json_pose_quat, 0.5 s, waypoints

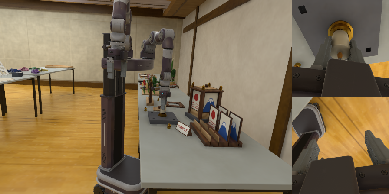R 239 -500 349, 0 0 -100, 0 -100 0, 94. L 318 -37 97, 0 0 -100, 12 -99 0, 36. Base. Camera 750 -1216 443, -43 88 -22, 89 45 5
{"right": {"position": [0.239, -0.500, 0.349], "rotation": [0.001, -1.000, 0.000, 0.001], "gripper": 0.094}, "left": {"position": [0.318, -0.037, 0.097], "rotation": [0.001, 0.998, 0.061, 0.002], "gripper": 0.036}, "base": [0.000, 0.000, 0.000]}

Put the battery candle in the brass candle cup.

{"left": {"position": [0.318, -0.038, 0.093], "rotation": [0.002, 0.998, 0.061, 0.002], "gripper": 0.000}}
